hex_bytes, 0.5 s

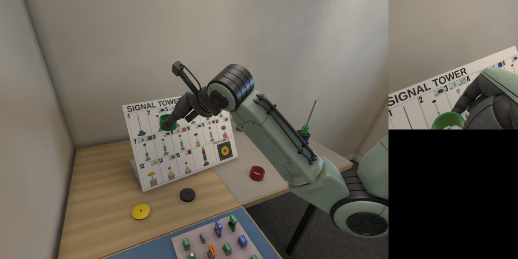R -63 263 514, -66 73 17, 24 0 97, 30, tips 19 22 149, 20 88 150, 8 54 76, -13 52 68. Base. Camera 515, 2 50 87, 100 -4 0

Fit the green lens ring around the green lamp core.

59EBDE3F28497F77B6E03800800800800800800800800800800800800800800800
